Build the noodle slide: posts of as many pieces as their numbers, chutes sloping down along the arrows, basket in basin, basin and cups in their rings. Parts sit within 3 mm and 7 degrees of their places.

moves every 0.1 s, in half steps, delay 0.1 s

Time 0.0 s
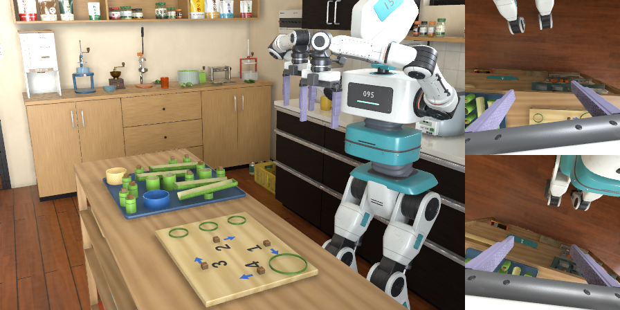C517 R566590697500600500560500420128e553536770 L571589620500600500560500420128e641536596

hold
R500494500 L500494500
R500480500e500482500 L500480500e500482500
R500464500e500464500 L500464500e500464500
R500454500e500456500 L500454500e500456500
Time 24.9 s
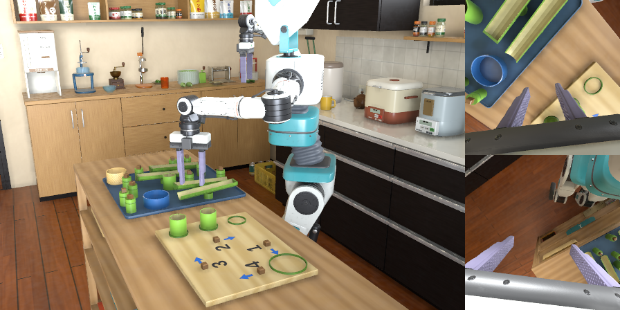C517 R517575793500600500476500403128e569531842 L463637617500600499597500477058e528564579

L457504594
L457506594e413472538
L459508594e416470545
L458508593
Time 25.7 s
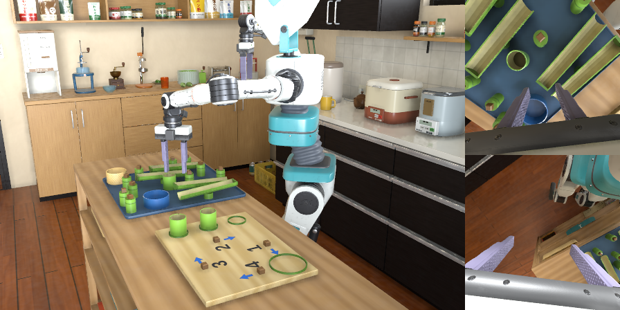C517 R517575793500600500476500403128e569531842 L444642658500600499597499477058e490556602

L461522585
L470526565e459502560
L481526543
L489514522
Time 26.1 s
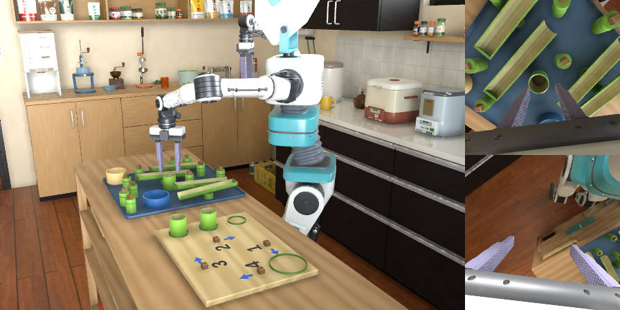C517 R517575793500600500476500403128e569532842 L437647673500600499597500477058e480557616

hold
hold
hold
L498528499
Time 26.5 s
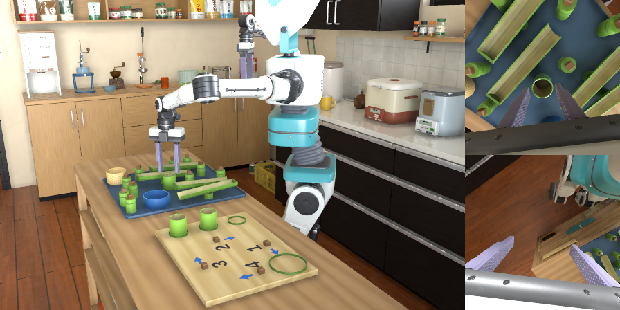C517 R517575793500600500476500403128e569532842 L437648674500600500597500477058e480557616

L498554499
L501550498
L500528500500500500488
L500512500
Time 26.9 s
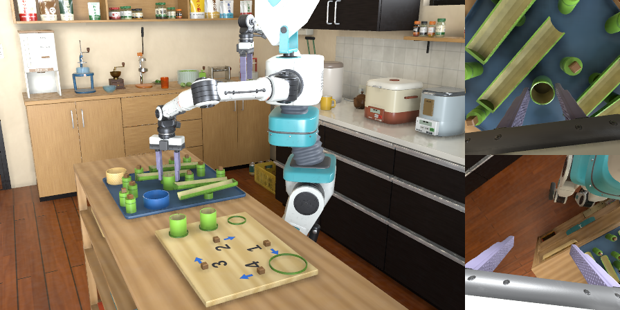C517 R517575793500600500476500403128e569532842 L437656674500600500597500477058e479561618

L500506500
hold
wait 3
L500472500
L502440497
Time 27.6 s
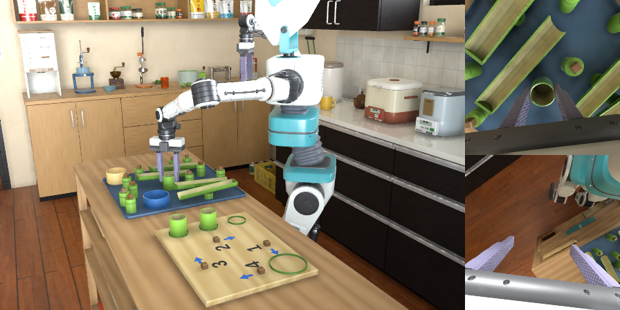C517 R517575793500600500476500403128e569532842 L437657674500600500597500477051e479561617

L515422479
L532426459
L549446439
L561468423
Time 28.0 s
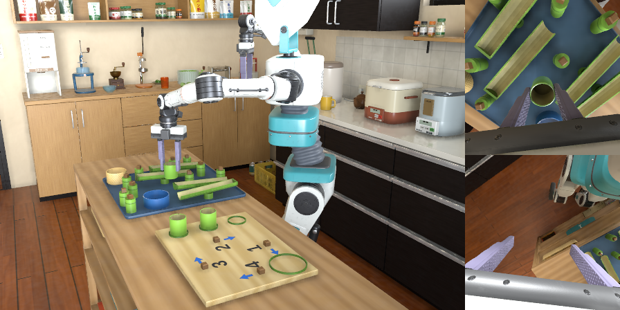C517 R517575793500600500476500403128e569532842 L440643669499600500597501477051e484556610

L566484415e576498419
L568492413
L568498413
L568502413
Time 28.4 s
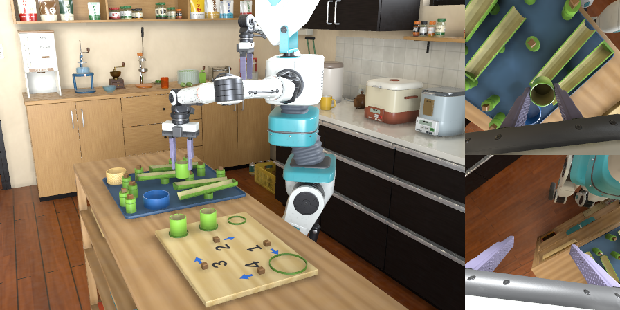C517 R517575793500600500476500403128e569532842 L455638651499600500597501477051e500556593

L566504415
L566504415
L566506415
L566510415
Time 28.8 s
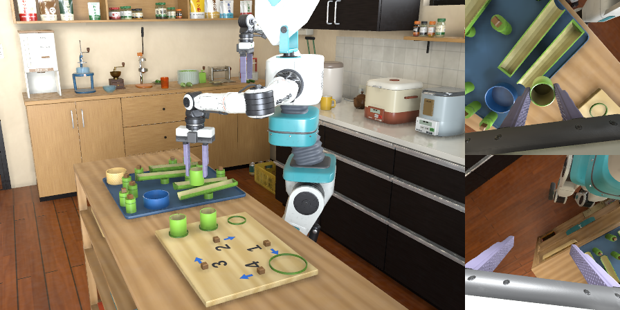C517 R517575793500600500476500403128e569532842 L471638630499600500597501477051e530566578

L566512415
L566512415e617534498
L566516415e612534509
L565520416e606526517
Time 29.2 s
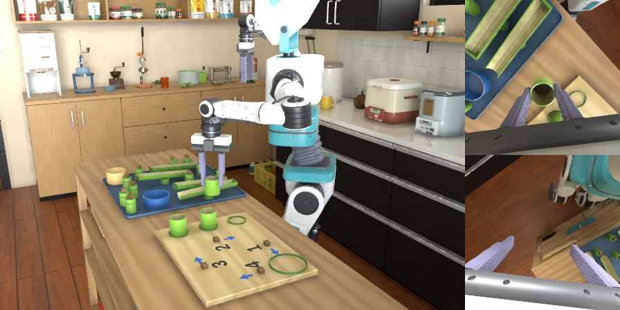C517 R517575793500600500476500403128e569531842 L486641611499600500597501477051e557574578

L564522418e595514522
L561524423e583508525
L547528438e561506522
L532528459e537500514
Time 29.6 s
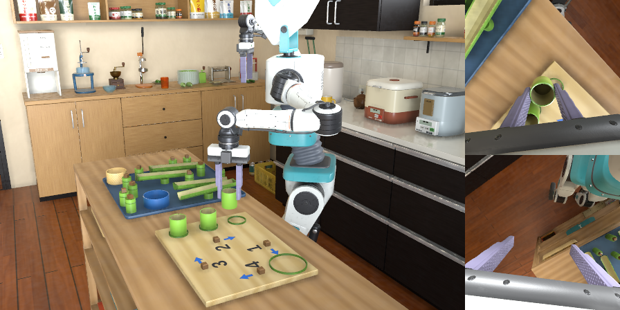C517 R517575793500600500476500403128e569531842 L500646594500600500597500477051e576576583

L517518480e515498506
Le503502502
L498500499
hold
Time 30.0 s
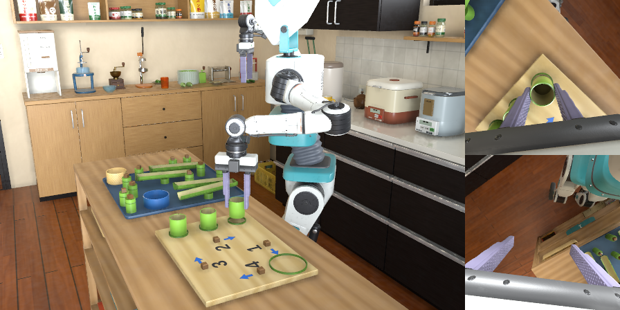C517 R517575793500600500476500403128e569531842 L503649590500600500597500477051e578576584

L500502500
L499512502
L499522502
L500522500
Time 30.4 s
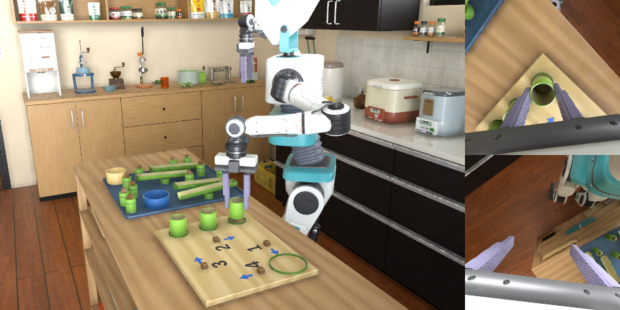C517 R517575793500600500476500403128e569531842 L503651590500600500597500477051e577576584

L500518500
L500510500
hold
hold
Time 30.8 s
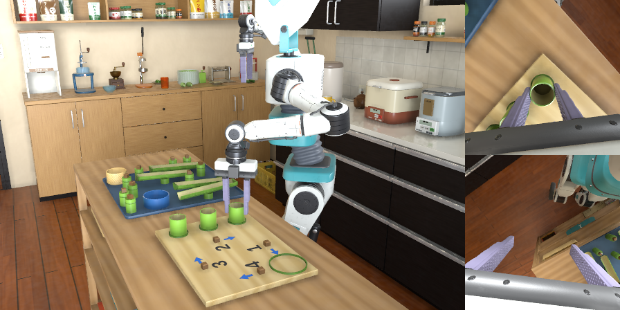C517 R517575793500600500476500403128e569531842 L503654590500600500597500477051e577576583

L500500500498500499510
hold
L500500500500500500500
hold
hold
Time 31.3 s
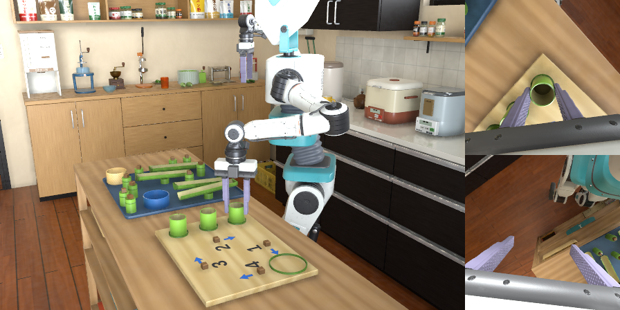C517 R517575793500600500476500403128e569531842 L503654590500600499597500477061e577576583

hold
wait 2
L500470500e503504502
L495442504500498500540
L465444521500486500500
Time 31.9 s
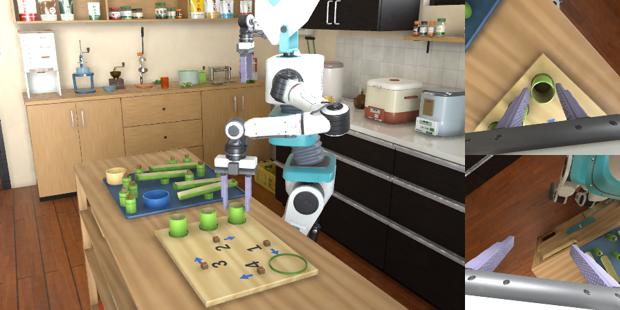C517 R517575793500600500476500403128e569531842 L503650590500600499597500477061e577576584

L431460541500474500500e419492471
L411476552500470500500e395494471
L410486553500470500500e388488478
L410492553500470500500e387478485
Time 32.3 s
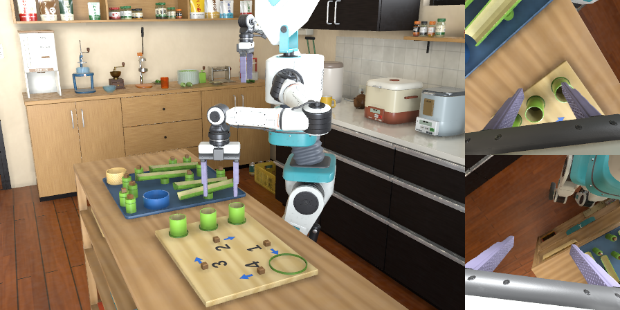C517 R517575793500600500476500403128e570531842 L487642599500600499600500496097e562575579

L410498556502470501500
L410500556502470501500
L409502555502470501500
L409506555500468503500
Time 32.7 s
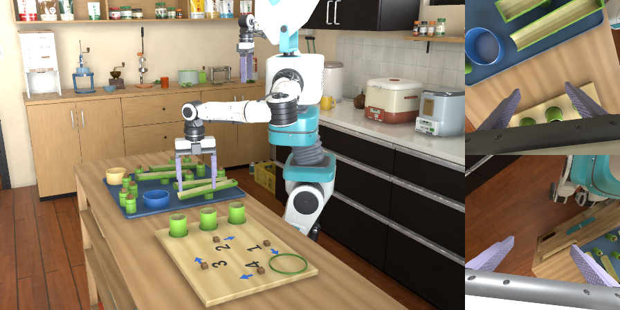C517 R517575793500600500476500403128e570531842 L465641613501600500598499522101e530566578

L409508555500468503500
L410512553500470503500
L410514553500470503500
L413520553502470501500e409482558
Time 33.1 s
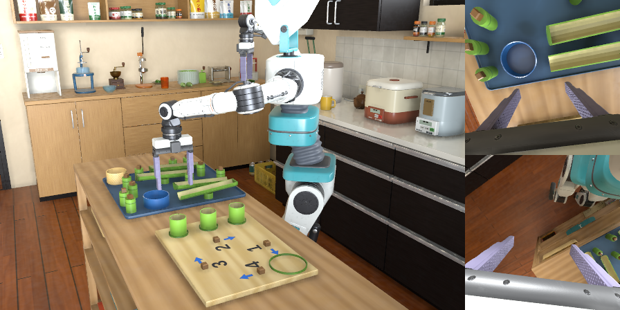C517 R517575793500600500476500403128e570531842 L447644623501600500591500542101e512560585

L420526549502474501500e421488559
L440532536499480502500
L463536520499486502500
L481524509500492503500
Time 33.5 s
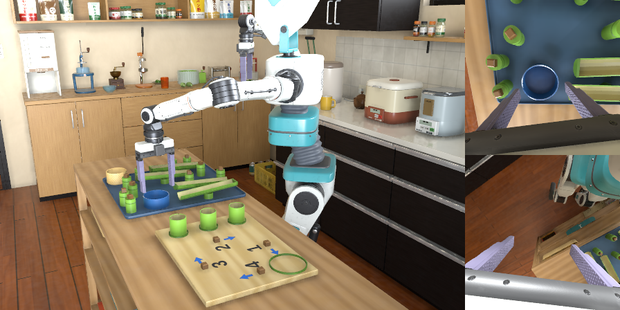C517 R517575793500600500476500403128e569531842 L432650633501600499581499558101e494558597

hold
hold
hold
L501524498
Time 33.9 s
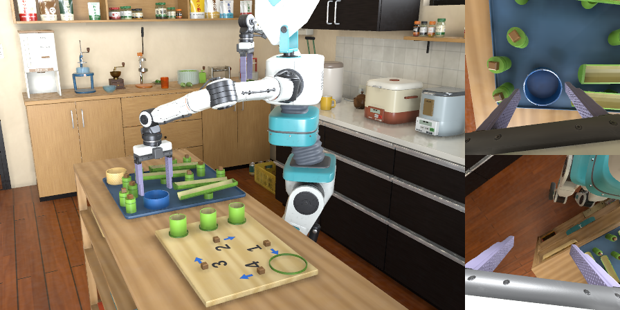C517 R517575793500600500476500403128e569531842 L430652633500600500580500560101e492559599

L503544500
L500542500
L498526499500500500487
L500514500
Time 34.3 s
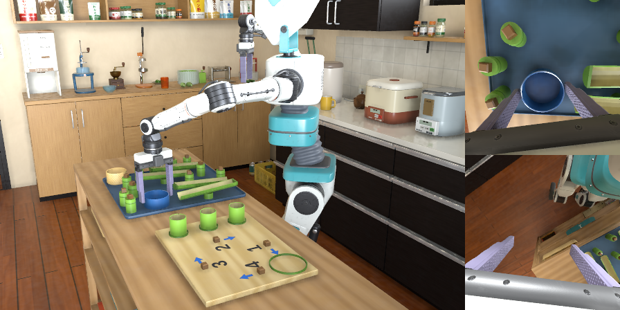C517 R517575793500600500476500403128e569531842 L431660633500600500580500560101e491562601

hold
L500502500
hold
hold
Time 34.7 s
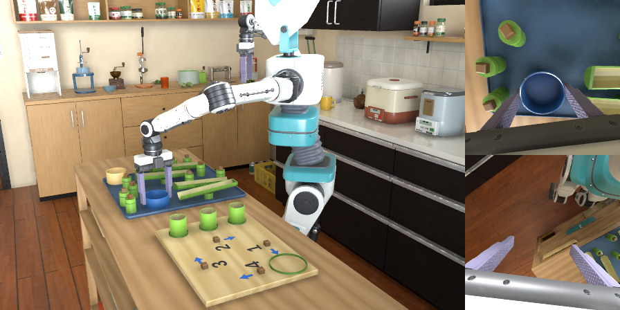C517 R517575793500600500476500403128e569531842 L430661633500600500580500560092e491562601

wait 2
L500468500
L504438495
L520424480
L540428458
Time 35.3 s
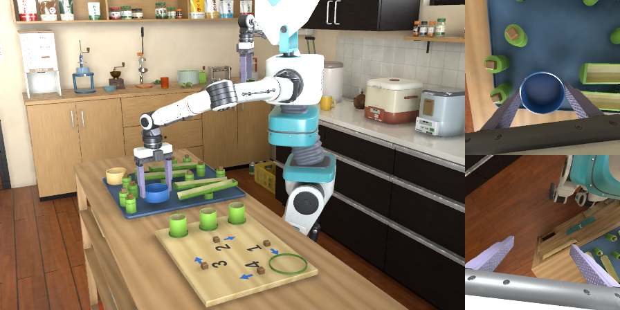C517 R517575793500600500476500403128e569531842 L431652632500600500580500560092e492560599

L556446439
L569466429
L575478423
L575482421
